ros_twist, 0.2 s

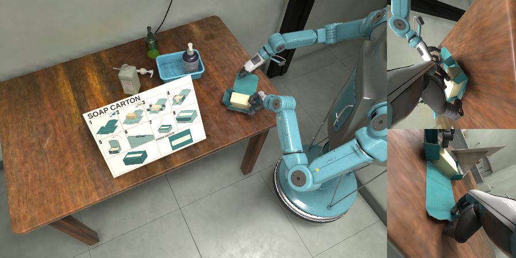R 553 -192 1, 27 -10 -96, 62 78 10, 2, tips 17 34 106, 19 58 103, 6 43 67. L 493 30 48, 61 16 -77, -16 98 8, 36, tips 15 -12 113, 15 -82 113, 6 -44 74. Base. Camera 483 803 1083, 17 -49 -86, -95 -32 -1

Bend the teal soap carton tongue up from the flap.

right_twist: {linear: {x: 0.000, y: 0.003, z: 0.001}, angular: {x: 0.00, y: 0.00, z: 0.00}}
right_gripper: {position: 0.001}
right_thumb: {thumb_x: -0.002, thumb_y: -0.006, thumb_z: 0.007}
right_index: {index_x: -0.001, index_y: 0.007, index_z: 0.003}
right_middle: {middle_x: 0.000, middle_y: 0.000, middle_z: -0.009}
left_twist: {linear: {x: 0.000, y: 0.000, z: 0.000}, angular: {x: 0.00, y: 0.00, z: 0.00}}
left_gripper: {position: 0.039}
left_thumb: {thumb_x: 0.000, thumb_y: 0.000, thumb_z: 0.000}
left_index: {index_x: 0.000, index_y: 0.000, index_z: 0.000}
left_middle: {middle_x: 0.000, middle_y: 0.000, middle_z: 0.000}
cmd_vel: {linear: {x: 0.000, y: 0.000}, angular: {z: 0.00}}
